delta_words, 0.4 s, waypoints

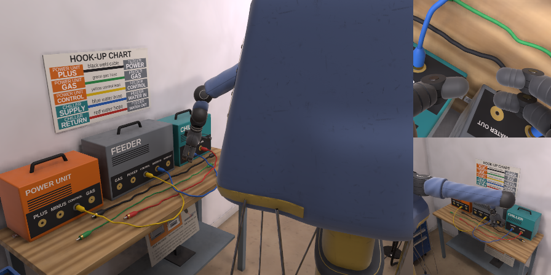R -96 622 1581, -22 92 34, -23 29 -93, 29, tips 0 -27 159, 15 25 160, -15 25 160. Base. Camera 719, 0 31 95, 100 1 0

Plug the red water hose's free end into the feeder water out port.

R left 64 near 133 tipaway 1 ccw 16 tipright 2 close 1t500500501i500500500m500500500 B500500500
